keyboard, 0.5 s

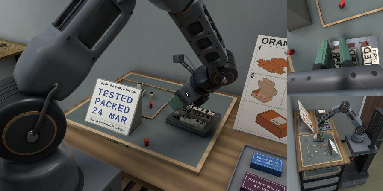R 100 386 669, -52 76 38, 59 1 81, 19. Base. Camera 469, 0 47 88, 100 0 0

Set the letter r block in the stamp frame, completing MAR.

> d3 f15 s1 x6
